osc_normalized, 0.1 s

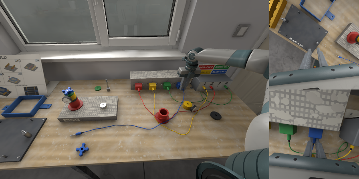R 574 -562 55, -1 0 -100, -30 -95 0, 12. L 558 430 212, 0 0 -100, 45 -89 0, 24. Base. Camera 131 -28 593, 69 -25 -68, -34 -94 0

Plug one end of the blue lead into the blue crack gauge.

[0.007, -0.001, 0.001, 0.000, 0.000, 0.000, 0.99, -0.001, 0.003, -0.001, 0.000, 0.000, 0.000, 0.62, 0.000, 0.000, 0.000]
